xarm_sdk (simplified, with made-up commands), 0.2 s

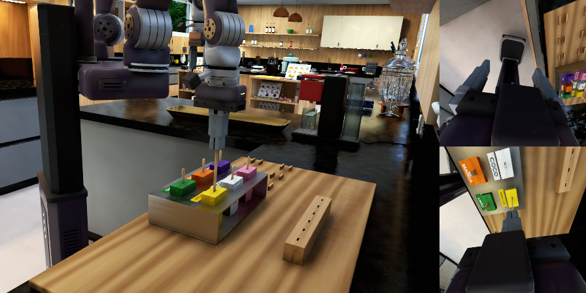R 84 -517 216, 0 1 -100, 49 -87 -1, 1. L 348 39 337, 0 0 -100, 0 -100 0, 94. Base. Camera -300 -1109 404, 53 80 -27, 84 -54 6
right.set_servo_cartesian([83.7, -517.4, 216.3, -179.6, 0.0, 29.7])
right.set_gripper_position(9)
left.set_servo_cartesian([347.5, 38.6, 337.3, -179.9, 0.0, 0.0])
left.set_gripper_position(850)
base.move(0.0, 0.0, 0.0)

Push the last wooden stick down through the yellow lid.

right.set_servo_cartesian([83.6, -517.6, 209.0, -179.6, 0.0, 29.7])
right.set_gripper_position(0)
left.set_servo_cartesian([347.5, 38.7, 337.3, -179.9, 0.0, 0.0])
